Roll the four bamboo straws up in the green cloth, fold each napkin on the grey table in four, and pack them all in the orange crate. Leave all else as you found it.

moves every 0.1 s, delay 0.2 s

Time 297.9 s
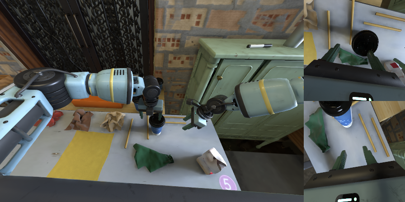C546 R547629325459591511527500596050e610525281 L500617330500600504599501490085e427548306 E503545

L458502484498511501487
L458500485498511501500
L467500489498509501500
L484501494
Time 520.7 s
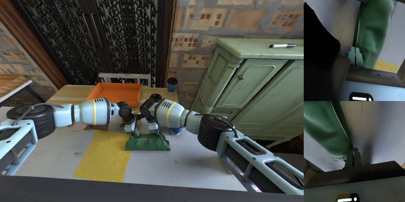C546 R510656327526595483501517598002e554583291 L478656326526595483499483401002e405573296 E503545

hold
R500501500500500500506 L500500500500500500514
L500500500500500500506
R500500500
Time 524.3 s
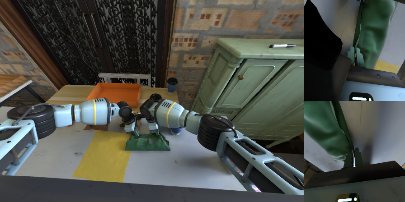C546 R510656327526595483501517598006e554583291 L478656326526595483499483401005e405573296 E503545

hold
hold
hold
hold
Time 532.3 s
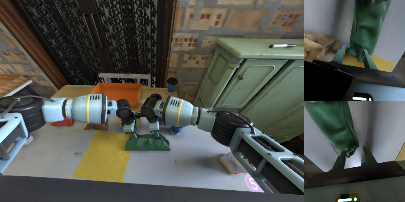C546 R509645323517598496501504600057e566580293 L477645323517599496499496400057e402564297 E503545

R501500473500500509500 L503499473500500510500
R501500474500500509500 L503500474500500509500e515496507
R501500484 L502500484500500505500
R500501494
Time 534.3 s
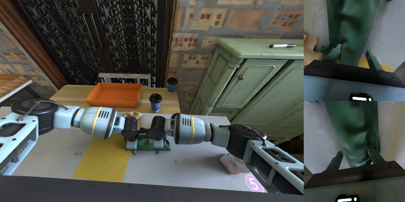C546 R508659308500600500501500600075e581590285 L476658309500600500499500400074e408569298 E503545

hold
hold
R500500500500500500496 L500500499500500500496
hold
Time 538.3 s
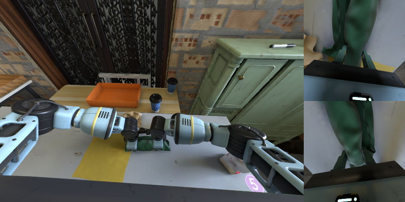C546 R508659308500600500501500600046e580590285 L476658309500600500499500400045e408569298 E503545

hold
hold
hold
hold
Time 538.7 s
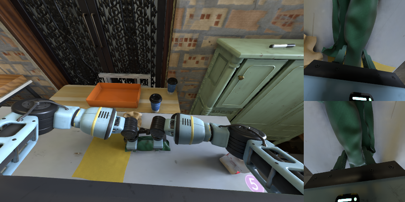C546 R508659308500600500501500600046e580590285 L476658309500600500499500400045e408569298 E503545

hold
hold
hold
hold
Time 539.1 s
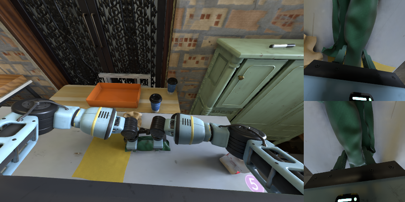C546 R508659308500600500501500600046e580590285 L476658309500600500499500400045e408569298 E503545

hold
hold
hold
hold
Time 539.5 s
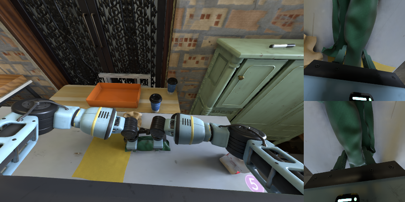C546 R508659308500600500501500600046e580590285 L476658309500600500499500400045e408569298 E503545

hold
hold
hold
hold
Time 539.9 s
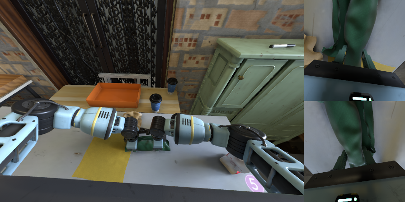C546 R508659308500600500501500600046e580590285 L476658309500600500499500400045e408569298 E503545

hold
hold
hold
hold
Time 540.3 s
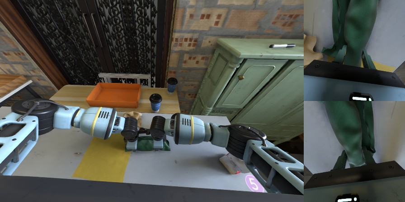C546 R508659308500600500501500600046e580590285 L476658309500600500499500400045e408569298 E503545

hold
hold
hold
hold
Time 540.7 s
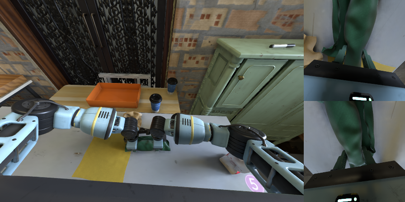C546 R508659308500600500501500600046e580590285 L476658309500600500499500400045e408569298 E503545

R500500500500500500496 L500500500500500500496
hold
R500500499500500500496
L500500500500500500497
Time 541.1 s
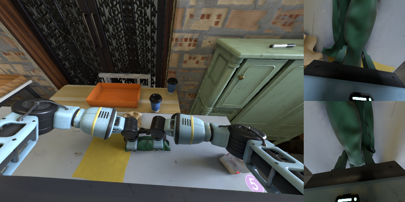C546 R508659308500600500501500600042e580590285 L476658309500600500499500400041e408569298 E503545

hold
hold
R500500500500500500496 L500500500500500500496
hold
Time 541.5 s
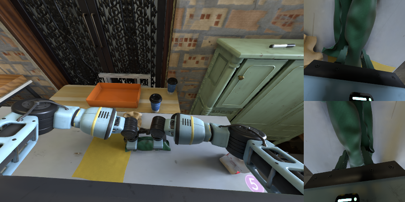C546 R508659308500600500501500600039e580590285 L476658309500600500499500400038e408569298 E503545

R500501500500500500497 L500500499500500500497
hold
hold
R500500501500500500496 L500500500500500500496
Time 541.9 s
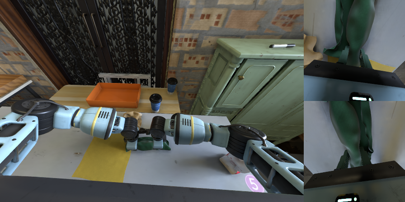C546 R508659308500600500501500600033e580590285 L476658309500600500499500400032e408569298 E503545

hold
R500500500500500500497
hold
R500500500500500500496 L500501500499500500496
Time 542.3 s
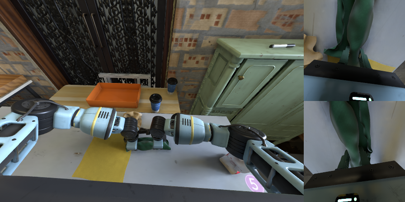C546 R508659308500600500501500600029e580590285 L476658309500600500499500400028e408569298 E503545

hold
L500500499500500500496
R501500501500501500500 L500500499
R501500501500501500496
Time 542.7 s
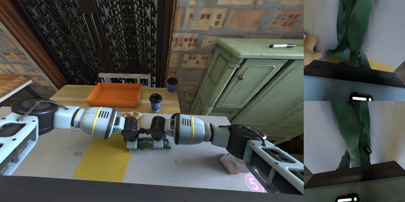C546 R508659308500600500500500600026e580590285 L476658309500600500499500400025e408569298 E503545

hold
hold
hold
hold
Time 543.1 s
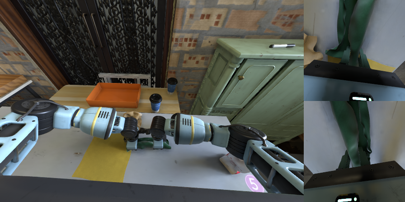C546 R508659308500600499500501600026e581590285 L476658309500600501500501400023e408569298 E503545

L500501499499501500496
L500501499499501500508
hold
hold
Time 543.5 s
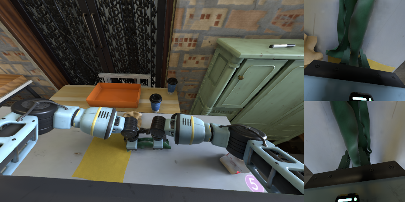C546 R508659308500600499500501600026e581590285 L476658309500600500500500400022e408569298 E503545

hold
hold
hold
hold
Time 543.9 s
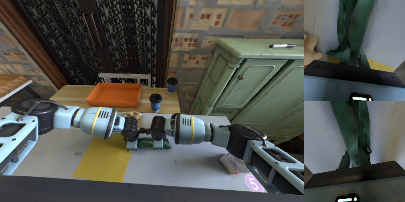C546 R508659308500600499501501600025e581590285 L476658309500600500499500400024e408569298 E503545

hold
hold
hold
hold
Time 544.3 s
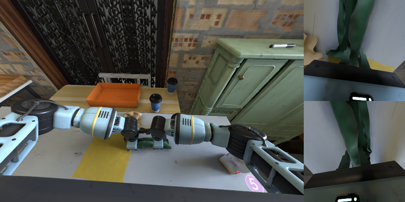C546 R508659308500600499501501600025e581590285 L477658309500600500499500400023e408569298 E503545

hold
hold
hold
hold
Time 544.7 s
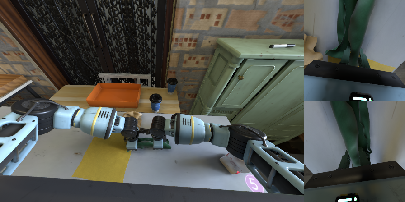C546 R508659308500600499501501600025e581590285 L477658309500600500499500400023e408569298 E503545

hold
R500496500 L499496499e500495501
R500491500 L499492498e499492502
R500488500 L500489499
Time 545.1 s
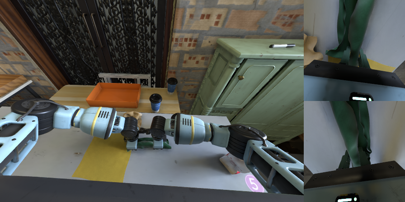C546 R508659308500600499501501600025e581590285 L477658309500600500499500400023e408569298 E503545

R501488499500501500497 L500489499500500500490
R500488499 L500488500
R500489498500500500500 L500489499
R503487496 L503487495500500500507
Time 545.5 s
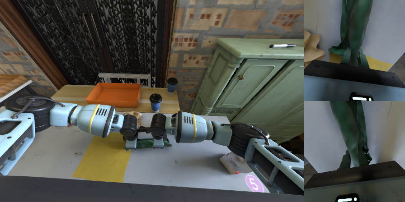C546 R508653307500600500501500600021e582588286 L476653308500600500499500400015e407566299 E503545

R506485492 L506486491
R507485490 L507486489
R507486490 L507486489
R507486490 L507486489
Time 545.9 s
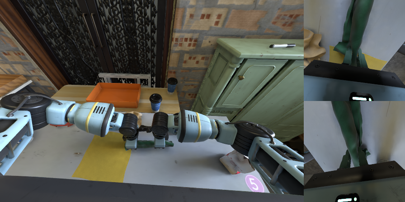C546 R510648305500600500501500600021e584586286 L478647306500600500500500400015e406564299 E503545

R507487489 L508487489
R509492485 L509492486
R509497482 L510497482
R510500481 L510500480e512501504
